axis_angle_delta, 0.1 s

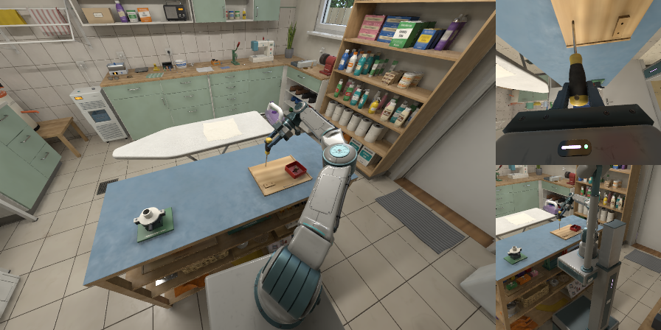R 634 -189 190, -3 74 -67, -100 -4 0, 33. Base. Head -18 44. Camera 2 125 709, 68 -22 -70, -30 -95 0

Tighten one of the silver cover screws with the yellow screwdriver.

position: 0.0 -0.3 -0.8; rotation: 1.00 0.02 0.00 3.2; gripper: 2.3
base: 0.0 0.0 0.0
